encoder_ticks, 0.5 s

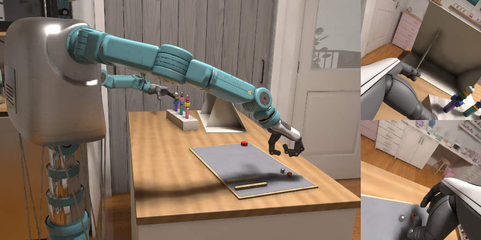R joints 78 73 -98 60 75 -33 51, 504 -653 70, 12 12 -99, 69 -73 -1, 12, tips 18 28 106, 18 66 108, 6 43 74. L joints 52 14 3 34 77 -68 -6, 635 193 95, -8 -92 -37, -99 4 12, 96, tips 15 12 123, 21 -106 124, 4 -106 125. Torso joints 382. Base. Camera -360 -1256 463, 57 77 -27, 81 -59 2
2930,2880,934,2735,2907,1675,2631,12,18,28,106,18,66,108,6,43,74,2638,2210,2080,2440,2922,1278,1977,96,15,12,123,21,-106,124,4,-106,125,382,0,0,2048

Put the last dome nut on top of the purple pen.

2878,2841,929,2668,2947,1731,2606,12,18,28,106,18,66,108,6,44,74,2638,2211,2080,2441,2922,1277,1977,96,15,12,123,21,-106,124,4,-106,125,382,0,0,2048
